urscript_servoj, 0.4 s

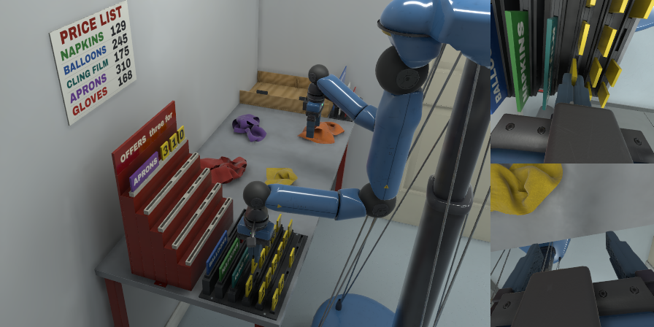R joints 24 -4 118 0 -114 -23, 371 -342 212, 0 0 -100, 0 -100 0, 94. L joints 18 -6 103 0 -97 -107, 383 311 116, 0 0 -100, -100 0 0, 5. Torso joints 845. Base. Camera 66 1286 1097, 28 -79 -54, -94 -34 1
servoj([0.4106, -0.0685, 2.0628, 0.0011, -1.9936, -0.4094]) # right
rq_move(0) # right
servoj([0.3056, -0.1096, 1.8006, 0.0005, -1.6859, -1.8741]) # left
rq_move(242) # left
set_torso([0.845])
set_base([0.000, 0.000, 0.0000])

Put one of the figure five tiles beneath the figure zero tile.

servoj([0.1623, 0.0242, 1.8964, 0.0033, -1.9120, -1.7305]) # left
rq_move(255) # left
set_base([0.000, 0.000, -0.0001])
